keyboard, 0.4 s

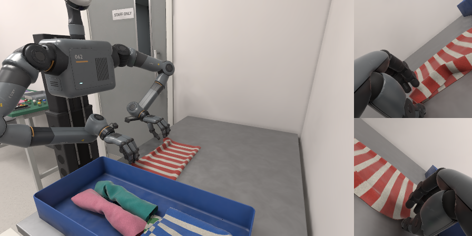R -189 428 719, 37 91 -19, 80 -41 -44, 16, tips 17 30 124, 25 63 125, 6 63 125, -14 63 121. L -83 422 940, 44 87 -24, -76 50 41, 29, tips 17 -24 123, 26 -70 125, 6 -70 124, -15 -70 121. Base. Camera 1260, 0 32 95, 100 0 0

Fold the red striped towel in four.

R> a5 r2 w2 z10 thumb 0 -4 0 index 0 4 0 middle 0 4 0 ring 0 4 0 L> a6 r3 w2
